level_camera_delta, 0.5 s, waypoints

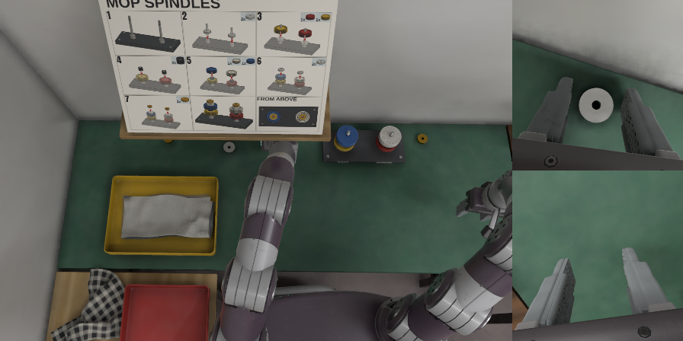R 544 1156 281, 0 100 -1, -98 0 19, 49. L 46 1266 557, -8 80 60, 99 0 13, 50. Base. Camera 1287, 0 95 32, 100 1 0

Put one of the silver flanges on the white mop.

R500500500 L500505500 B500500500
